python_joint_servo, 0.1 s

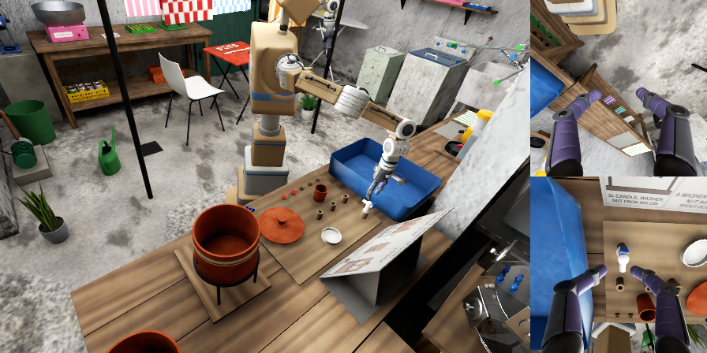R joints 101 60 -127 63 -67 17 -119, 377 -579 138, 0 0 -100, -83 -56 0, 34, tips 0 -25 146, 0 25 147. L joints 148 38 -106 122 -83 42 81, 313 256 429, 13 0 -99, 0 100 0, 51, tips 0 35 146, 0 -33 147. Torso joints 581. Base. Camera -197 -1366 907, 11 75 -65, 99 -8 9
right.servo_j([1.766, 1.050, -2.221, 1.102, -1.170, 0.294, -2.077])
right.gripper.move(0.034)
right.move_thumb(0.000, -0.025, 0.146)
right.move_index(0.000, 0.025, 0.147)
left.servo_j([2.587, 0.657, -1.852, 2.127, -1.457, 0.725, 1.406])
left.gripper.move(0.051)
left.move_thumb(0.000, 0.035, 0.146)
left.move_index(0.000, -0.033, 0.147)
torso.move(0.581)
base.move(0.000, 0.000, 0.000)

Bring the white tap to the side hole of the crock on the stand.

right.servo_j([1.680, 1.042, -2.221, 1.061, -1.092, 0.306, -2.091])
left.servo_j([2.586, 0.657, -1.852, 2.126, -1.457, 0.725, 1.405])
left.move_index(0.000, -0.034, 0.147)
